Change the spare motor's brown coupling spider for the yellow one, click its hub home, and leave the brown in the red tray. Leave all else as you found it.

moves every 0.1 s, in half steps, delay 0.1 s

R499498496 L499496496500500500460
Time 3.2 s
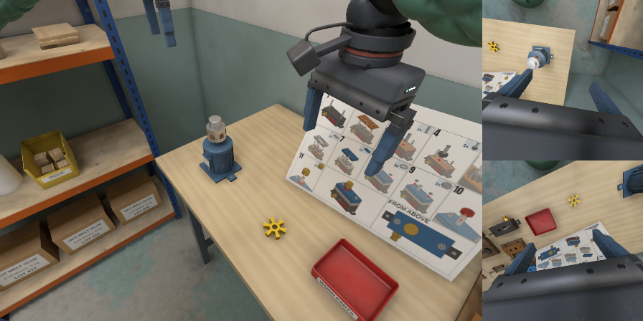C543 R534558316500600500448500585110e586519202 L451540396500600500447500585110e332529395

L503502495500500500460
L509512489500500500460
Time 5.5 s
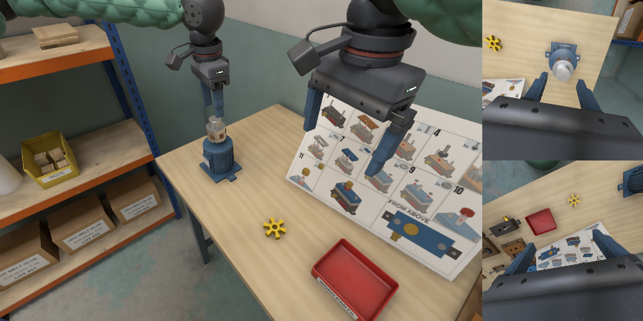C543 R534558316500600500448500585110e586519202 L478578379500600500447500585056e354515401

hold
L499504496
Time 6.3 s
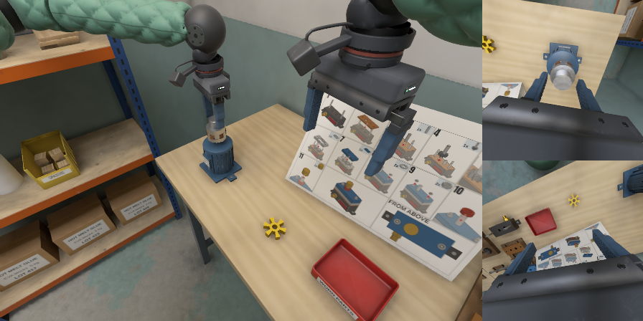C543 R534558316500600500447500585110e586519202 L478588379500600500448500585056e355522403

L499508496e514508504
L499504496e511504504
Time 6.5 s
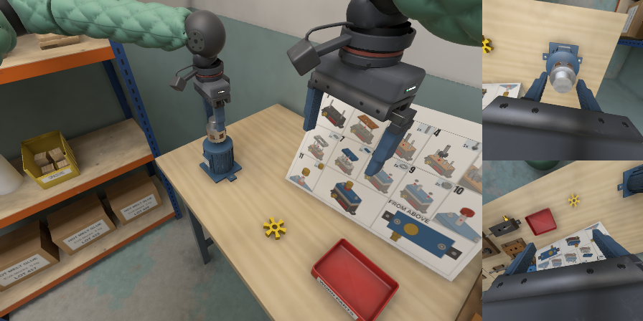C543 R534558316500600500447500585110e586519202 L478590379500600500448500585056e355524403

hold
hold
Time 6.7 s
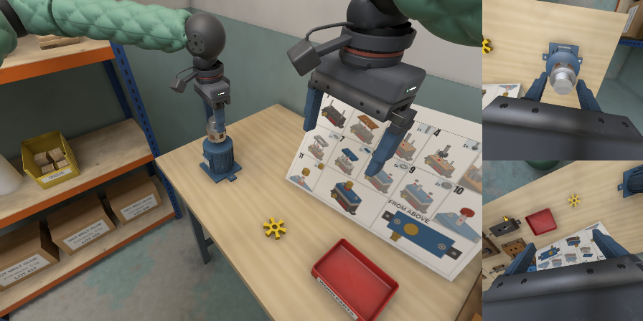C543 R534558316500600500448500585110e586519202 L478590379500600500448500585056e355524403

L499496498500500500460
L499496498500500500460
L500496497500500500460
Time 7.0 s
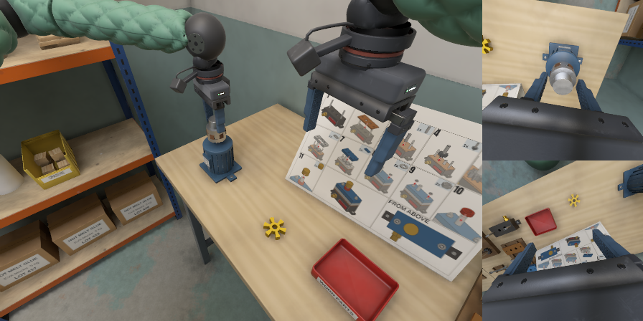C543 R534558316500600500448500585110e586519202 L478590379500600500448500585056e355524403

L500496497500500500460
L500496497500500500466
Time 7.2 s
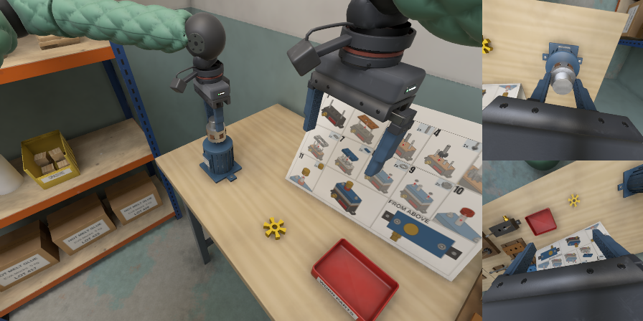C543 R534558316500600500448500585110e586519202 L478590379500600500448500585033e355524403

hold
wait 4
R491502508500500500463 L499486496
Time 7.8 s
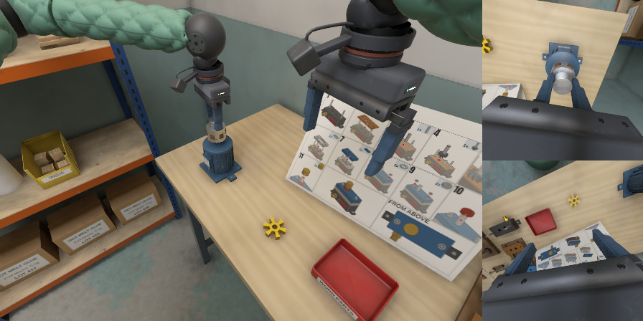C543 R534558316500600500447500585110e586519202 L478590379500600500447500585033e355524403

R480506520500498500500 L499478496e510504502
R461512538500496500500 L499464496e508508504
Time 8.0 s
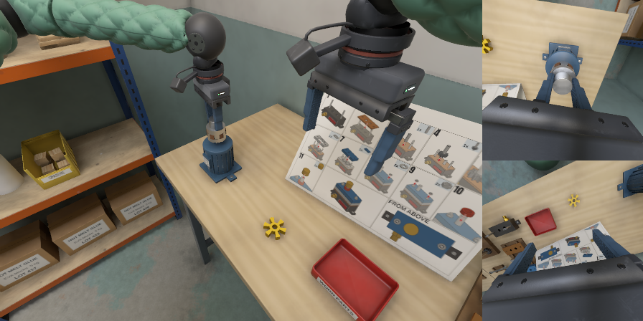C543 R533559318500600500447500585098e586519205 L478590379500600500447500585033e354525403

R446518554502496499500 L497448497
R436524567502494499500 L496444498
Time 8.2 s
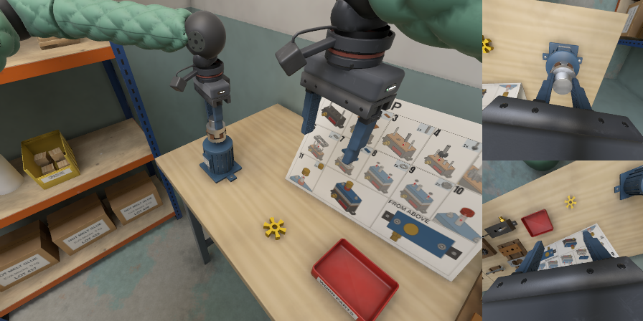C543 R528560323500600499446500584073e584519212 L478586379500600500448500585033e354525403

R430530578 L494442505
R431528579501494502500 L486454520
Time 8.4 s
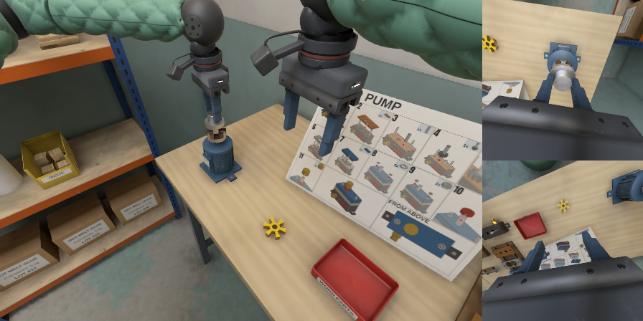C543 R521564330500600500444501583073e580521223 L478580379500600500448500585034e353525403

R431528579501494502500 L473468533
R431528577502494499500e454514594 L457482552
